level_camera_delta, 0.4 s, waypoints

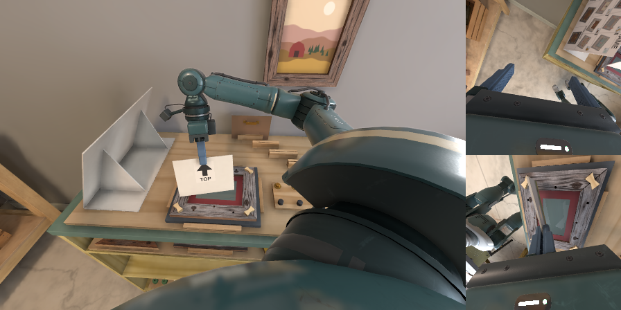R -87 354 372, 4 95 -31, -15 31 94, 2. L -580 107 138, -7 94 33, 98 1 19, 110. Base. Head -45 42. Camera 522, 0 67 74, 100 0 0

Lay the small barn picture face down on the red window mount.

R504502500498500500498 L500501500499499500500 B500500500 E501500
